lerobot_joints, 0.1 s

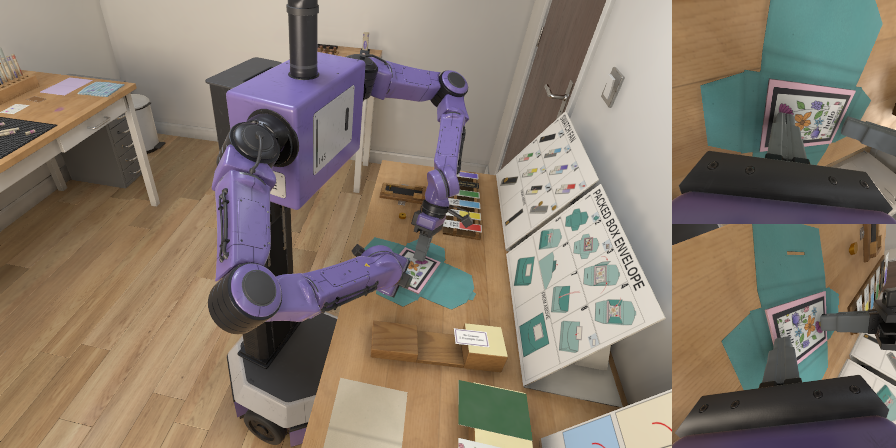R joints 58 58 82 123 64 36 -123, 349 -46 26, 5 68 -74, 8 73 68, 0. L joints 77 47 71 119 59 60 51, 365 72 21, -4 -34 -94, -10 -94 34, 0. Torso joints 785. Base. Camera 541 -828 813, -34 71 -62, 89 45 3
{"right_j1.pos": 58.2, "right_j2.pos": 57.8, "right_j3.pos": 81.9, "right_j4.pos": 122.8, "right_j5.pos": 64.2, "right_j6.pos": 35.7, "right_j7.pos": -123.4, "right_grip.pos": 0, "left_j1.pos": 77.3, "left_j2.pos": 47.1, "left_j3.pos": 70.6, "left_j4.pos": 119.2, "left_j5.pos": 59.1, "left_j6.pos": 60.1, "left_j7.pos": 51.4, "left_grip.pos": 0, "t1.pos": 785.0, "forward.pos": 0.0, "left.pos": 0.0, "turn_left.pos": 0.0}

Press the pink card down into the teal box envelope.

{"right_j1.pos": 58.2, "right_j2.pos": 57.8, "right_j3.pos": 81.9, "right_j4.pos": 122.8, "right_j5.pos": 64.3, "right_j6.pos": 35.7, "right_j7.pos": -123.5, "right_grip.pos": 4, "left_j1.pos": 77.2, "left_j2.pos": 47.0, "left_j3.pos": 70.6, "left_j4.pos": 119.1, "left_j5.pos": 59.0, "left_j6.pos": 60.1, "left_j7.pos": 51.4, "left_grip.pos": 5, "t1.pos": 784.9, "forward.pos": 0.0, "left.pos": 0.0, "turn_left.pos": 0.0}
